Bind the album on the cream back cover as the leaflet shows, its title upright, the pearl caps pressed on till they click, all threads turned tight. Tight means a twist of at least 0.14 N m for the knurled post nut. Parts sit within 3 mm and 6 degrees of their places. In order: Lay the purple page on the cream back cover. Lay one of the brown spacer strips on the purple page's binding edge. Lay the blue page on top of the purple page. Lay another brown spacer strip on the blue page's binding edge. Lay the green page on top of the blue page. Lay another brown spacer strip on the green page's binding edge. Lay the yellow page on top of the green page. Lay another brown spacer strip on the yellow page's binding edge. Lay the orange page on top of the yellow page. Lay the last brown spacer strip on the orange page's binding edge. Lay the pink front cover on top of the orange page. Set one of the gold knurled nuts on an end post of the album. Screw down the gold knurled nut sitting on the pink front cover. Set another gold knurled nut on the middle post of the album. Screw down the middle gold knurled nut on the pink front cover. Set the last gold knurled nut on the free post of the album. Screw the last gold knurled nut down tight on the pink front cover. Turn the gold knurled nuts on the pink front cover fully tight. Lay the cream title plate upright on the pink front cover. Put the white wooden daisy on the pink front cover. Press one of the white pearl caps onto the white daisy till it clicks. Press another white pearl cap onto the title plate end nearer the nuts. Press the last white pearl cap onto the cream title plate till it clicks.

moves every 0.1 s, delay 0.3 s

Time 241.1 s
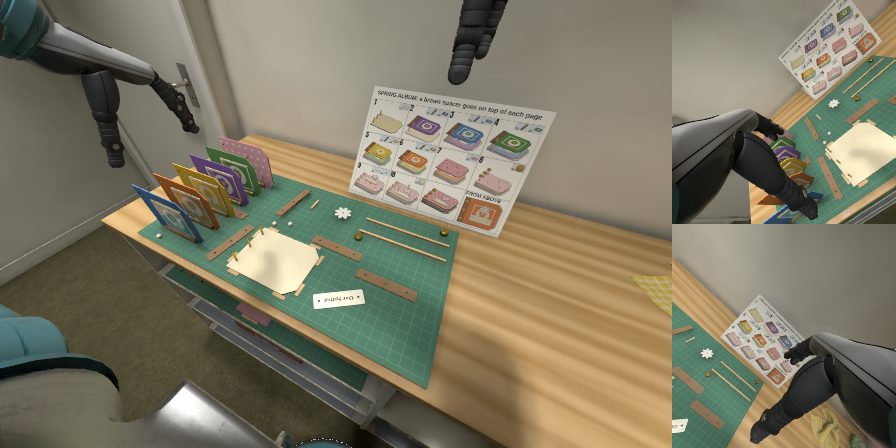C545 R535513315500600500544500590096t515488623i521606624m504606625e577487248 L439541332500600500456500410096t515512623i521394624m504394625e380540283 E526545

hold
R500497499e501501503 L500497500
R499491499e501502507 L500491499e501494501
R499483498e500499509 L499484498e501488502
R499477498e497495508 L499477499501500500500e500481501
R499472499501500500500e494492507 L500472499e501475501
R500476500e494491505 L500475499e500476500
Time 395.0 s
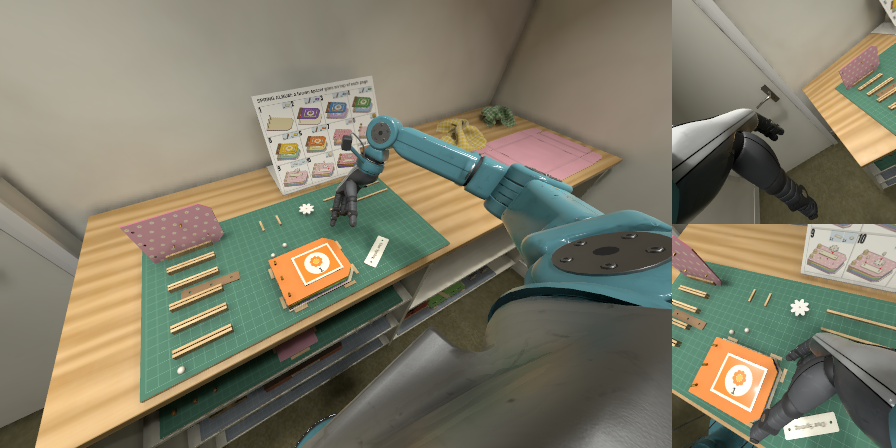C547 R507608348482562424461567563070t515489623i516604624m506543574e585569326 L378541223500600500560500420096t515512623i521394624m504394625e392544152 E463547

R466507486513498498500i500486484
R466507486514498498500t500501497i501489485
R466507485514499498500t500505493i501491492
R466507485514499498500t500510485i501490497
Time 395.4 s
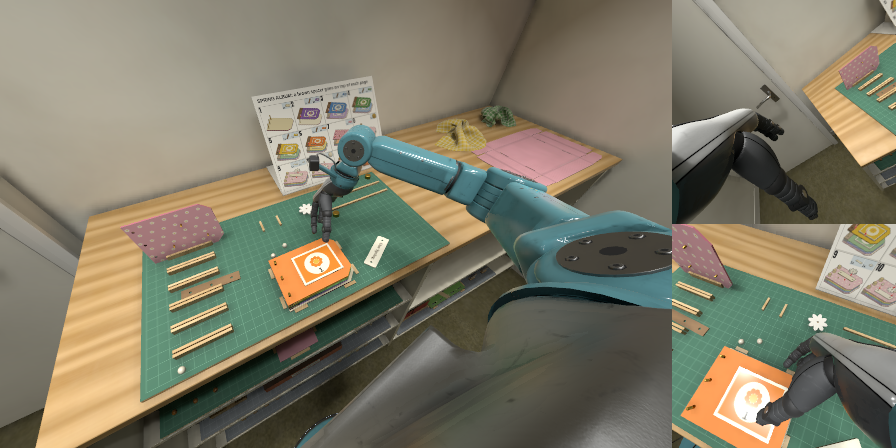C547 R493612342486576436461555574045t515503626i515584620m506543574e578571328 L378541223500600500560500420096t515512623i521394624m504394625e392544152 E463547

R466508485514498498500t500511484i500494499
R466508485514498498500t501510489i501495500
R466508485514498498500t501510495
R466508485515498498500t501510498i500498500
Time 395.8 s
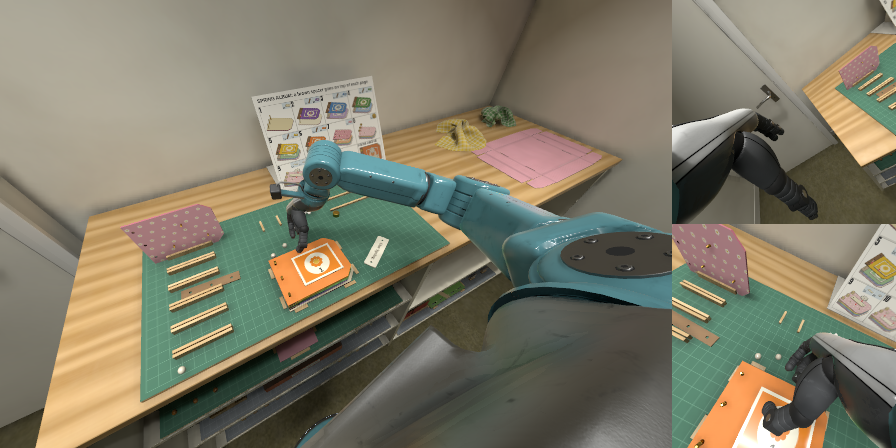C547 R478615337491588453461541583030t516512614i517571608m506543574e566576329 L378541223500600500560500420096t515512623i521394624m504394625e392544152 E463547

R466509485514498498500t500500499i500497499
R466508485514499498500t500497500i500499500
R467508485513499498500t500502500e462502492
R469508486511499498500i500501500
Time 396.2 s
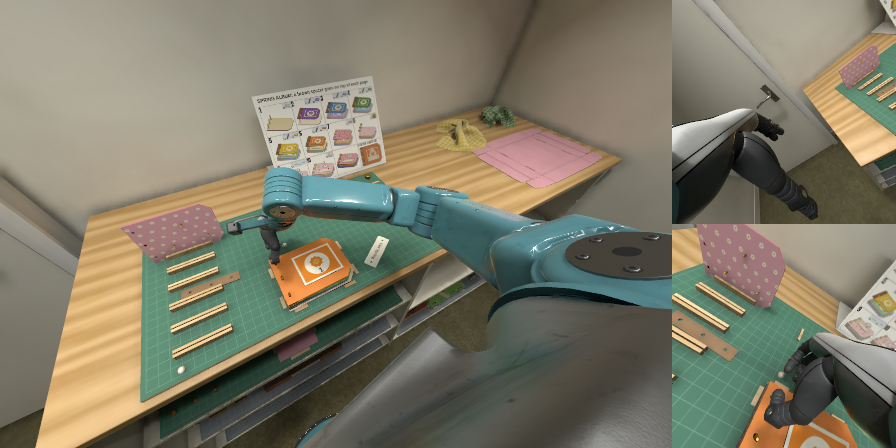C547 R464619331495596472460524588016t517524606i517568608m506543574e551580328 L378541223500600500560500420096t515512623i521394624m504394625e392544152 E463547

R472507488509499498500
R476507490508499499500t500502499i500497499m500500499
R480505492507499500500t501501500i499500500m500501500
R483505492505499500500i500501500
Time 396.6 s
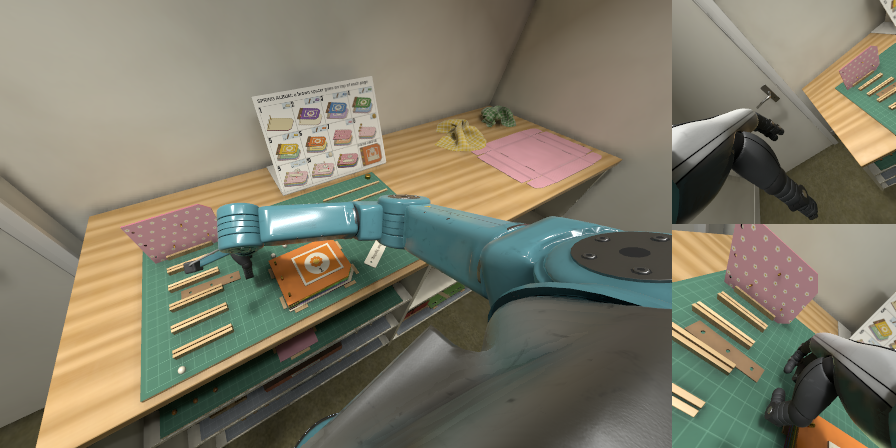C547 R450623326498599489459509591015t517525606i517567608m506543574e535581325 L378541223500600500560500420096t515512623i521394624m504394625e392544152 E463547

R485504493504499499500m500500501
R490503496
R496501499501500500500
R500500500
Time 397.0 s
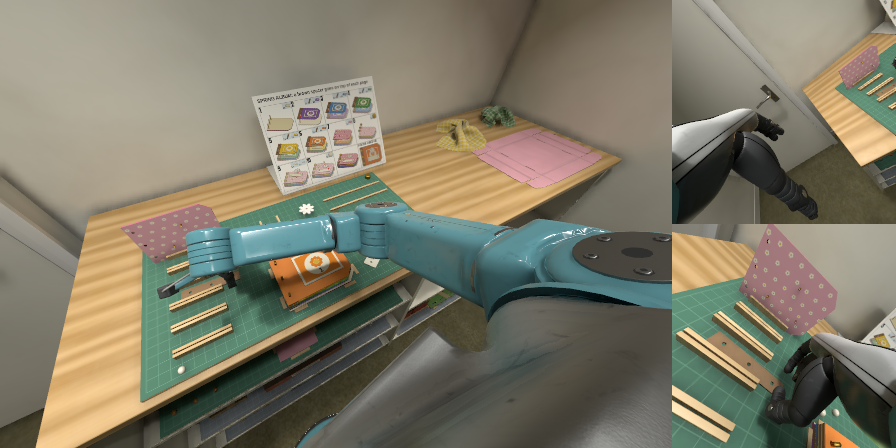C547 R442625323500600498458502591014t517526606i517568608m506544574e525582320 L378541223500600500560500420096t515512623i521394624m504394625e392544152 E463547

hold
hold
hold
R501508500
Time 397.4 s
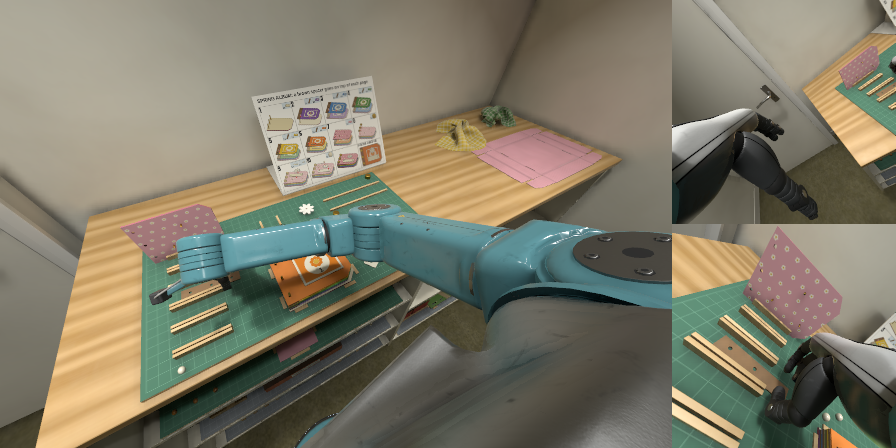C547 R440626322500600500457500590014t518526606i517568607m506543575e522582319 L378541223500600500560500420096t515512623i521394624m504394625e392544152 E463547

R502515501
R501515501
R500510500
R500506499
hold
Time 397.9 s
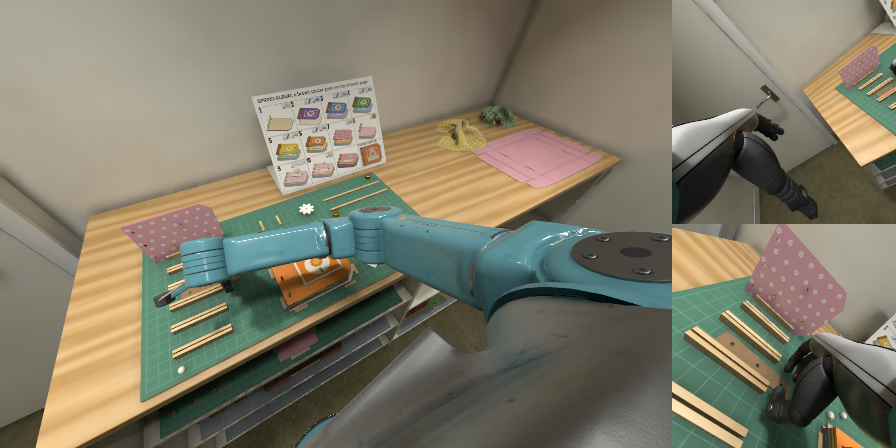C547 R440628322500600500457500590014t518526606i517568607m506543575e523583318 L378541223500600500560500420096t515512623i521394624m504394625e392544152 E463547

hold
hold
Rt500505500i500496501
hold
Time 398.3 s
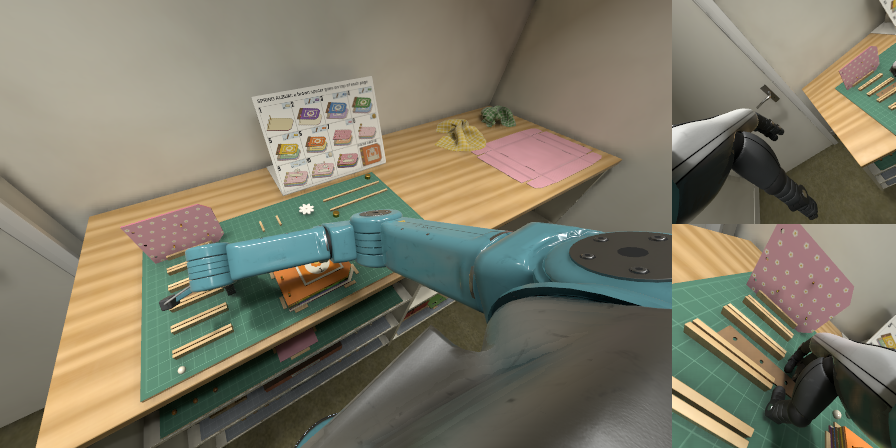C547 R440631322500600500457500590014t518526606i517568607m506543575e523584317 L378541223500600500560500420096t515512623i521394624m504394625e392544152 E463547

Ri500495500
Ri501495500
Rt500498500i500499500
Rt500502498i501495498m500500498
Rt500505497i501493497m500500497
